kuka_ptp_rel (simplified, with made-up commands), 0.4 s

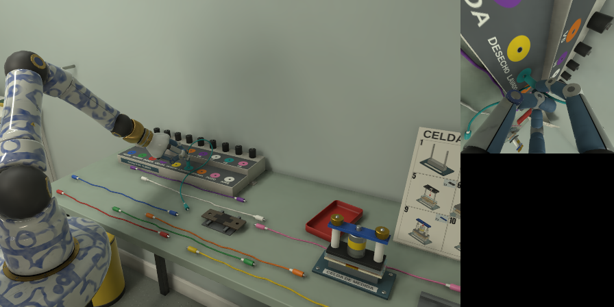R joints -53 49 -40 106 -62 21 127, 633 52 73, 61 -50 -61, 47 -40 79, 8, tips 0 21 118, 8 1 142, -7 3 142. Torso joints 538. Base. Camera -262 -752 626, 75 52 -41, 55 -83 -5

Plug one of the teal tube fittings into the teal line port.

PTP_REL {A1 -0.19, A2 0.21, A3 -0.14, A4 0.10, A5 -0.08, A6 -0.15, A7 0.34}
GRIP(9.2)
SET_thumb({thumb_x 0.0, thumb_y 0.1, thumb_z 1.9})
